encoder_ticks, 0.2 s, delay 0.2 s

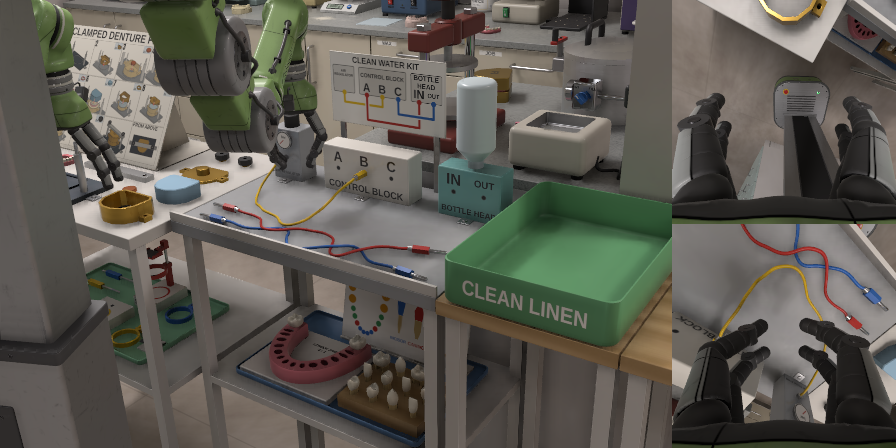R joints -2 33 -1 81 107 161 5, 573 -186 952, -6 -2 -100, -25 97 -1, 34, tips 18 -25 147, 18 25 147, -18 26 147, -18 -26 147. L joints -10 -45 74 89 106 163 -154, 360 148 987, 0 0 -100, 0 -100 0, 126, tips 18 74 147, 18 -74 147, -18 -74 147, -18 74 147. Torso joints 790. Base. Camera -804 -604 1459, 88 22 -41, 22 -97 -5
2026,2426,2042,2971,3262,3885,2104,34,18,-25,147,18,25,147,-18,26,147,-18,-26,147,1932,1538,2893,3055,3256,3908,300,126,18,74,147,18,-74,147,-18,-74,147,-18,74,147,790,0,0,2048

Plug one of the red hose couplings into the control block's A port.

1958,2374,2089,2985,3251,3883,1890,34,18,-25,147,18,25,147,-18,26,147,-18,-26,147,1932,1539,2892,3055,3256,3908,300,126,18,74,147,18,-74,147,-18,-74,147,-18,74,147,790,0,0,2048
